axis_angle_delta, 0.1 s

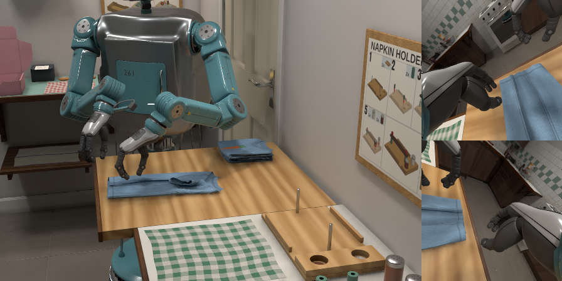R 494 20 78, 7 7 -100, 96 -26 5, 29, tips 15 26 124, 21 69 125, 4 70 125. L 566 181 76, -1 -7 -100, -74 67 -4, 25, tips 15 -28 124, 21 -67 125, 4 -68 125. Base. Camera 1860 886 684, -89 -32 -33, -34 94 -1

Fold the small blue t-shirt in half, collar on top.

right position: -0.3 1.3 0.0; rotation: 0.19 0.05 -0.98 5.6; gripper: 3.0; thumb: 0.0 -0.1 0.0; index: 0.0 0.1 0.0; middle: 0.0 0.0 0.0
left position: 0.4 -0.7 0.0; rotation: -0.04 0.15 -0.99 7.1; gripper: 3.0; thumb: 0.0 0.4 0.1; index: 0.0 -0.2 0.1; middle: 0.0 -0.1 0.1
base: 0.0 0.0 0.0
